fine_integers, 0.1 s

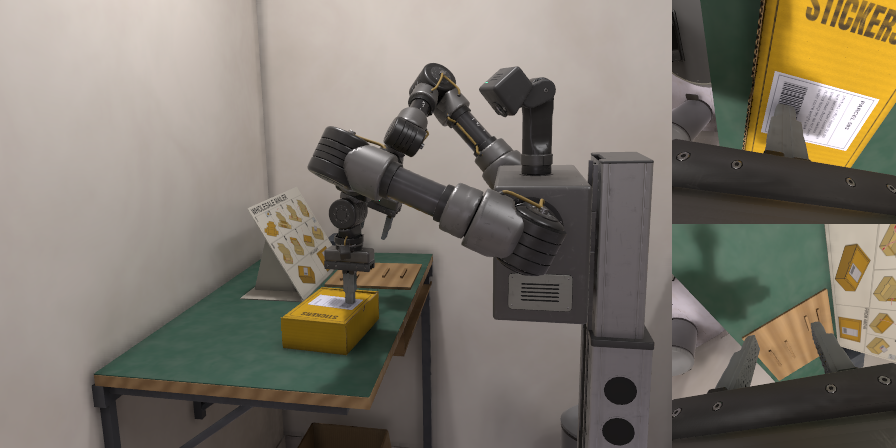R 461 -231 202, 29 -29 -91, 93 -12 34, 60. L 468 5 85, 2 0 -100, 100 -9 2, 0. Base. Camera 97 1395 553, 27 -94 -20, -96 -27 -4
46050,-23055,20150,20807,17465,552,6014,46788,544,8528,23152,21107,206,0,0,0,0

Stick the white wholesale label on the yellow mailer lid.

46077,-23059,20120,20808,17467,549,6014,46806,540,7914,23175,21102,163,15,-1,1,2
